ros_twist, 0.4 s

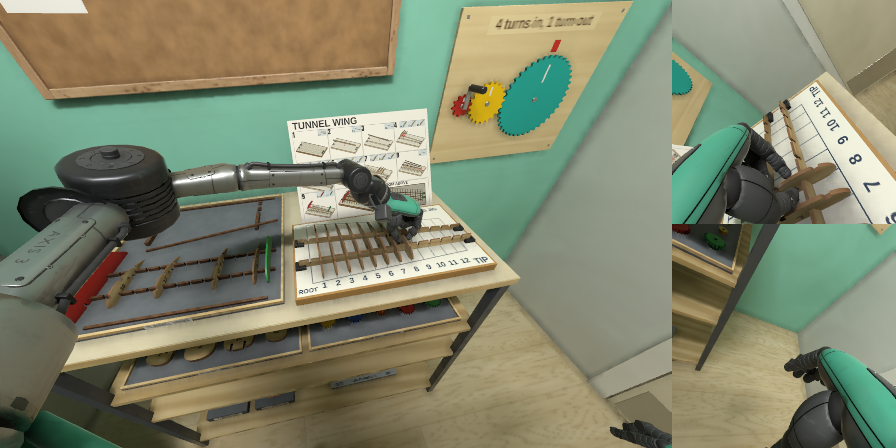R 301 -433 711, 0 0 -100, 100 0 0, 96, tips 15 -12 123, 21 106 124, 4 106 125, -13 107 122, -28 104 102. L 587 -15 904, 7 -11 -99, -48 86 -13, 3, tips 15 -34 124, 15 -61 125, 7 -43 72, -10 -41 65, -22 -40 58. Base. Head 15 30. Camera 155 24 1280, 74 23 -63, 26 -96 -4

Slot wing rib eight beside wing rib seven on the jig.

right_twist: {linear: {x: 0.000, y: 0.000, z: 0.000}, angular: {x: 0.00, y: 0.00, z: 0.00}}
right_gripper: {position: 0.096}
right_thumb: {thumb_x: 0.000, thumb_y: 0.000, thumb_z: 0.000}
right_index: {index_x: 0.000, index_y: 0.000, index_z: 0.000}
right_middle: {middle_x: 0.000, middle_y: 0.000, middle_z: 0.000}
right_ring: {ring_x: 0.000, ring_y: 0.000, ring_z: 0.000}
right_little: {little_x: 0.000, little_y: 0.000, little_z: 0.000}
left_twist: {linear: {x: -0.008, y: 0.020, z: 0.095}, angular: {x: -0.01, y: 0.00, z: 0.00}}
left_gripper: {position: 0.008}
left_thumb: {thumb_x: 0.000, thumb_y: 0.001, thumb_z: 0.000}
left_index: {index_x: 0.000, index_y: 0.000, index_z: 0.000}
left_middle: {middle_x: 0.000, middle_y: -0.002, middle_z: 0.002}
left_ring: {ring_x: 0.000, ring_y: 0.000, ring_z: 0.000}
left_little: {little_x: 0.001, little_y: 0.001, little_z: 0.003}
cmd_vel: {linear: {x: 0.000, y: 0.000}, angular: {z: 0.000}}
head: {pan: 0.00, tilt: 0.00}
